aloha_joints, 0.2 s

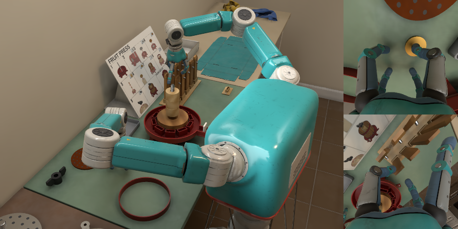R joints 115 56 -96 87 107 -92 -141, 525 -249 967, 4 -21 -98, -98 -18 0, 32, tips 0 -22 123, 92 0 112, 0 23 123, -96 0 108. L joints 97 58 -97 103 -81 69 45, 475 218 800, 0 0 -100, 96 -28 0, 63, tips 0 39 123, 38 0 123, 0 -38 123, -38 0 123. Torso joints 316. Base. Camera -257 950 1760, 45 -67 -59, -83 -56 0
[1.698, 1.019, -1.687, 1.802, -1.421, 1.210, 0.788, 0.50, 0.000, 0.039, 0.123, 0.038, 0.000, 0.123, 0.000, -0.038, 0.123, -0.038, 0.000, 0.123, 2.015, 0.979, -1.683, 1.515, 1.870, -1.606, -2.455, 0.25, 0.000, -0.022, 0.123, 0.092, 0.000, 0.112, 0.000, 0.023, 0.123, -0.096, 0.000, 0.108, 0.316, 0.000, 0.000, 0.000]

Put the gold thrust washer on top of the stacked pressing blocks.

[1.721, 1.023, -1.668, 1.785, -1.389, 1.243, 0.769, 0.50, 0.000, 0.038, 0.123, 0.038, 0.000, 0.123, 0.000, -0.038, 0.123, -0.039, 0.000, 0.123, 2.015, 0.979, -1.683, 1.515, 1.870, -1.606, -2.455, 0.25, 0.000, -0.023, 0.123, 0.096, 0.000, 0.108, 0.000, 0.023, 0.124, -0.096, 0.000, 0.108, 0.316, 0.000, 0.000, 0.000]
